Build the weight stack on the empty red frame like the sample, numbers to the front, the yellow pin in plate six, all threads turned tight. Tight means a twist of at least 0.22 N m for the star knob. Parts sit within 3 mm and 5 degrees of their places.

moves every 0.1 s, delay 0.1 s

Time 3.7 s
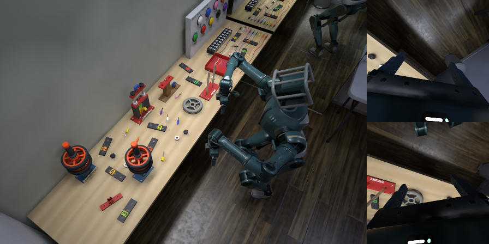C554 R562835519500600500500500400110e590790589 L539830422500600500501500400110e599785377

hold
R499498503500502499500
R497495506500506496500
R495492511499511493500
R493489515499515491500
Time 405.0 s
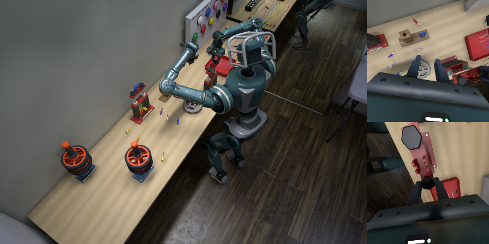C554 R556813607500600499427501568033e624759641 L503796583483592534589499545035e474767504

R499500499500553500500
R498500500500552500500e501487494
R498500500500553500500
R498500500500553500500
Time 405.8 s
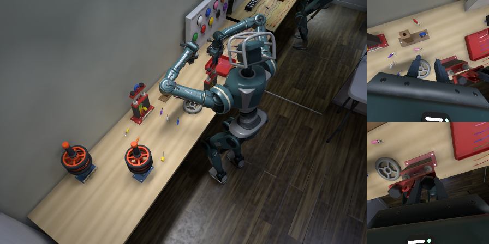C554 R556813607500600499577501564033e626747635 L503795583483592534589499545035e474767504

R499500500500553500500
R499500500501552500500e500484488
R499500500500553499500
R499500500500553499500
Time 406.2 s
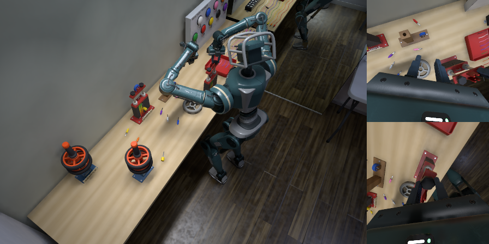C554 R556813607500600499600500500033e626742632 L503796583483592534589499545035e474767504

R499500500500552499500
R499500499500544499500e498485487
R499500499500533499500
R499500499500520500500
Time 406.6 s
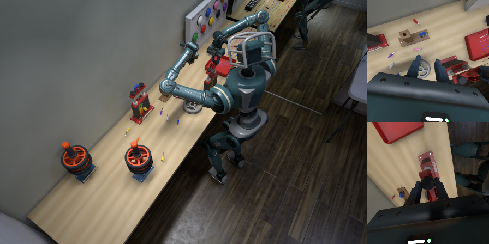C554 R556813607500600499568499427033e626734625 L503795583483592534589499545035e474767504

hold
hold
R499500499500500500510
R499500499500500500508
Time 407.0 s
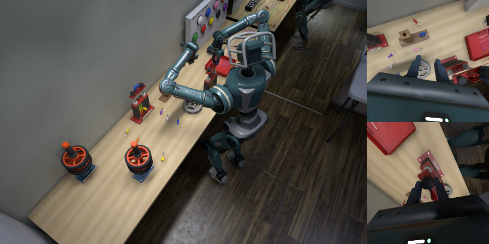C554 R556813607500600499559499419033e626734625 L503796583483592534589499545035e474767504

hold
hold
hold
hold
R500501500500499500500
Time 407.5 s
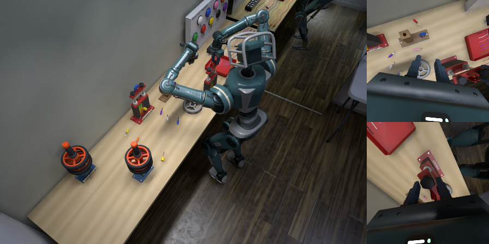C554 R556813607500600499559499419041e625734625 L503796583483592534589499545035e474767504

R500501500500492500500
R501500500500481500500
R501500501500467500500
R500500501500455500500
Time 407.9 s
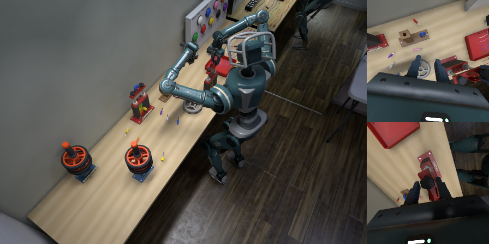C554 R556813607500600499574499433041e626735626 L503796583483592534589499545035e474767504

R500500500500449500500
R500500500500448500500
R500500500499448501500e500513510
R500500500499448501500
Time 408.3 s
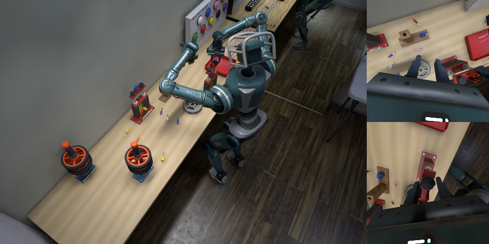C554 R556813607500600499599500513041e626743633 L503795583483592534589499545035e474767504

R500500500500448500500
R500500500500447500500
R500500500500447501500e499512507
R500500500500448501500
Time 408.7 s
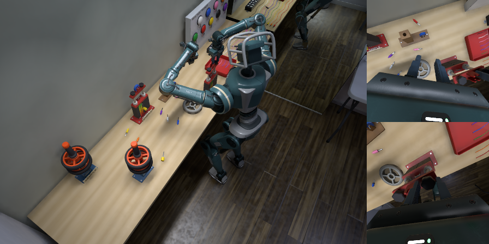C554 R556813607501600499567500574041e625748636 L503796583483592534589499545035e474767504

R500500500500447500500
R500500500500447500500
R500500501500448501500e499510504
R500500500500447501500
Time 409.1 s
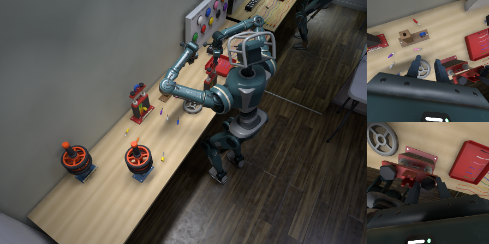C554 R556813607500600499484501599041e624754639 L503796583483592534589499545035e474767504

R500500500500447500500
R500500500500447500500e498510504
R500500500500447500500
R500500500500447500500
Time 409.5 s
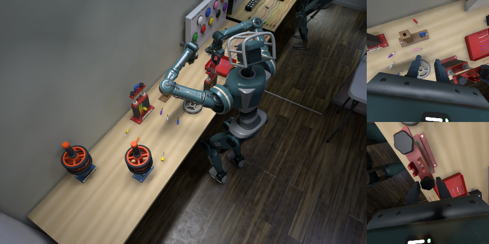C554 R556813607500600500424500565041e624758641 L503796583483592534589499545035e474767504

R500500500500448500500e498510504
R500500501500448500500
R500500500500448500500
R500501500499447500500e498508502
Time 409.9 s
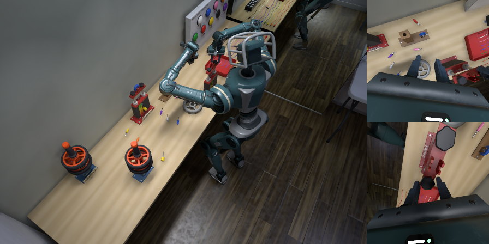C554 R556813607500600500402500481041e622764643 L503795583483592534589499545035e474767504

R500501500500448500500
R500500500500448500500
R500500500500448500500
R500500500500448500500e498507502
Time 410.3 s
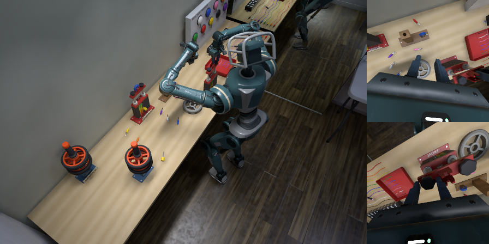C554 R556813607500600499445499416041e621768644 L503796583483592534589499545035e474767504

R500500500500455500500
R500500500500466500500
R500500500500480500500
hold
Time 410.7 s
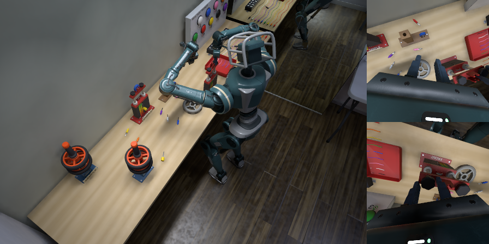C554 R556813607500600499494499400041e620771644 L503796583483592534589499545035e474767504

hold
R500500500500500500486
hold
hold
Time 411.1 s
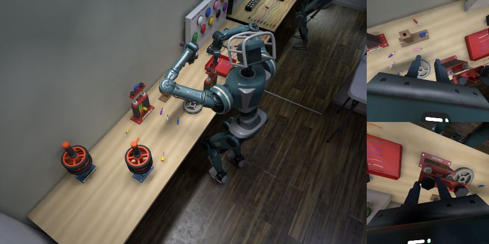C554 R556813607500600499496499400036e620771644 L503796583483592534589499545035e474767504

hold
R500500500500501500500
R500500500500508500500
R500500500500519500500
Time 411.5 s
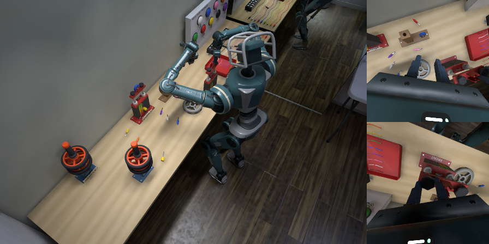C554 R556813607500600499494499400033e620771644 L503796583483592534589499545035e474767504

R500500500500532500500e502492498
R500500500500544500500
R500500500500549500500
R500500500500550500500
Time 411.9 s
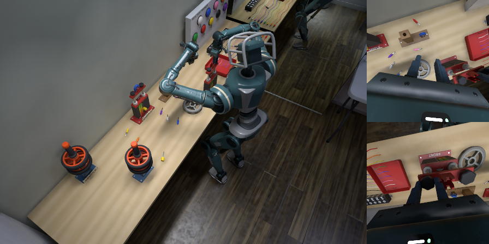C554 R556813607500600499436499423033e622767644 L503796583483592534589499545035e474767504

R500500500500551500500e502490497
R499500500500551500500
R499500500500551499500
R499500500500552499500e502489497
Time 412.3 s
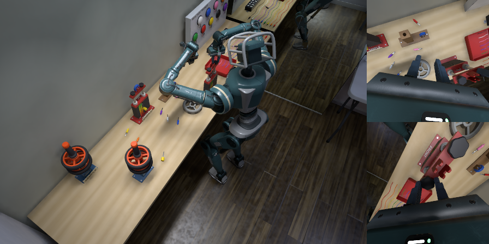C554 R556813607500600499400500490033e622764643 L503795583483592534589499545035e474767504

R499500500500551500500
R499500500500551500500
R499500500500551500500e502489496
R499500500500551500500
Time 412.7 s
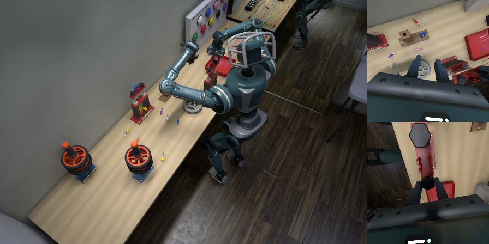C554 R556813607500600499423501563033e624759641 L503795583483592534589499545035e474767504

R499500500500551500500
R499500500500551499500
R499500500500551499500e501487494
R499500500500551500500
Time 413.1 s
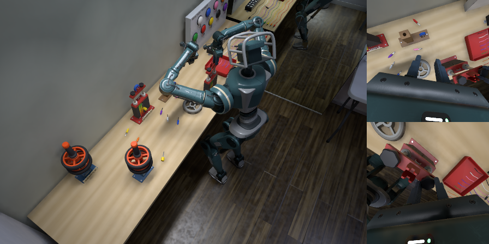C554 R556813607501600499489501599033e624754639 L503796583483592534589499545035e474767504

R499500500500551500500
R499499500500552500500
R499499500500551500500e501486492
R499499500500551500500
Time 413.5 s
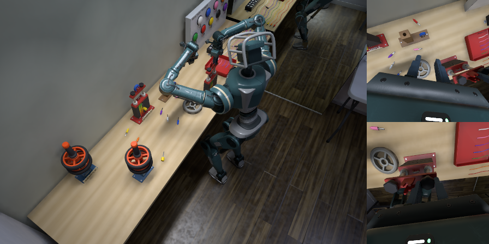C554 R556813607500600499563501578033e625749637 L503796583483592534589499545035e474767504

R499499500501550500500
R499499500501551499500
R499499500500551499500e499485489
R499499500500552499500
